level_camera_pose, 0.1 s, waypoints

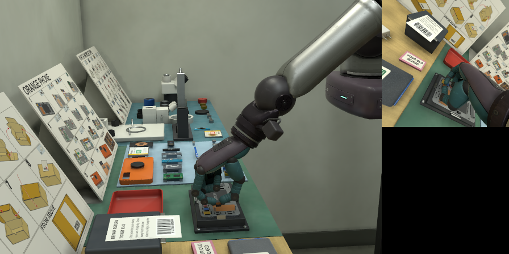R 41 365 791, 0 100 0, -100 0 -6, 0, tips 18 34 106, 19 55 108, 6 43 67, -9 41 60, -21 40 54. Base. Camera 406, -1 25 97, 100 2 0
R510591448500600500400500494000t500500500i500500500m500500500r500500500l500500500 B500500500

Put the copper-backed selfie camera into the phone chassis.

R510592447500600500400500494000t501503498i501497498 B500501500
